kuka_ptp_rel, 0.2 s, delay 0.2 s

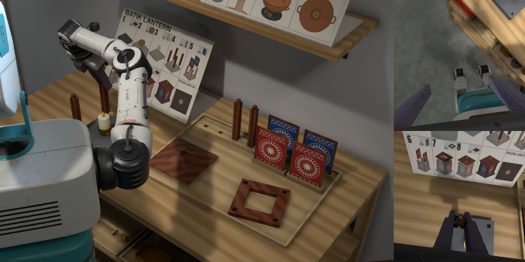R joints 104 15 -113 50 -92 82 -93, 679 -249 983, 26 -33 -91, -80 -60 0, 20. L joints 150 32 -100 106 -35 99 -107, 284 112 1211, 0 0 -100, 0 -100 0, 128. Torso joints 348. Base. Camera -885 -145 1991, 76 -21 -61, -25 -97 1

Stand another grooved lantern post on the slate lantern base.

R: PTP_REL {A1 -0.14, A2 -0.11, A3 -0.03, A4 -0.06, A5 -0.04, A6 -0.08, A7 0.10}
R: GRIP(0.0)
